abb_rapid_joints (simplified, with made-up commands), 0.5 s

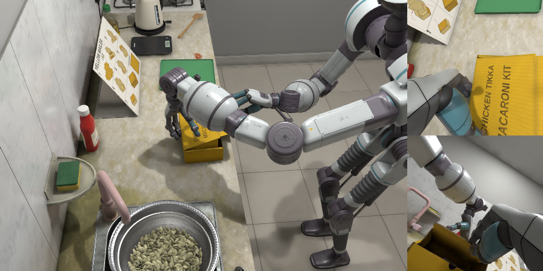R joints 21 25 -39 131 -53 -49 63, 615 -44 1039, 87 6 -49, 48 2 87, 0, tips 22 49 152, 30 67 154, 6 68 152. L joints 90 13 -68 63 66 -97 -2, 794 19 990, -41 43 -81, -56 58 59, 103, tips 22 2 153, 28 -123 154, 6 -118 155. Torso joints 515. Base. Camera 842 1146 2112, -7 -70 -71, -100 9 1
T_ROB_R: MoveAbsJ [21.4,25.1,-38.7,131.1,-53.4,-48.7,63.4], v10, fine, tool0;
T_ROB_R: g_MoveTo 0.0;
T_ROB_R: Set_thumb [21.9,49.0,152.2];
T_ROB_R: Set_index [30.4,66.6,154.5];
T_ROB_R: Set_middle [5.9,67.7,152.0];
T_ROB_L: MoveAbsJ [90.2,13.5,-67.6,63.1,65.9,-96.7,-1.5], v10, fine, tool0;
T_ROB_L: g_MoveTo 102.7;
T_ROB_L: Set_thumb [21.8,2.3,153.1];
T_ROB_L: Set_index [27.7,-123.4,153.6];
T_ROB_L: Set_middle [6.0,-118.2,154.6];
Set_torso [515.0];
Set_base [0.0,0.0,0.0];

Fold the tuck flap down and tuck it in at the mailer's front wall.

T_ROB_R: MoveAbsJ [17.3,23.2,-37.3,124.6,-81.5,-40.2,85.5], v60, fine, tool0;
T_ROB_R: Set_thumb [24.6,70.1,143.7];
T_ROB_R: Set_index [29.1,49.0,146.6];
T_ROB_R: Set_middle [6.1,64.5,150.7];
T_ROB_L: MoveAbsJ [90.1,13.3,-67.6,62.7,66.8,-97.4,-2.8], v10, fine, tool0;
T_ROB_L: g_MoveTo 86.1;
T_ROB_L: Set_thumb [21.3,1.3,153.3];
T_ROB_L: Set_index [34.4,-103.4,156.1];
T_ROB_L: Set_middle [6.0,-118.5,154.6];
